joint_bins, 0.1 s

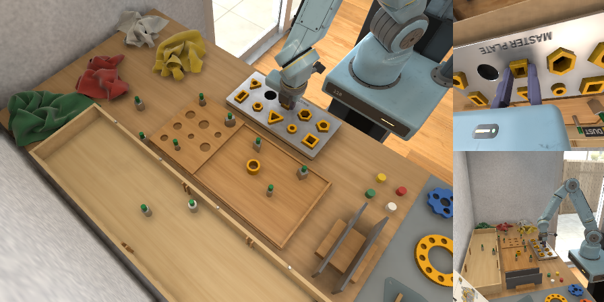R joints 27 25 15 129 -24 40 -14, 404 -97 39, -12 0 -99, -3 100 1, 25. Torso joints 454. Base. Camera 918 157 737, -35 -36 -87, -68 73 -3

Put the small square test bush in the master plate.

127 128 128 128 128 128 129 138 128 128 128 128
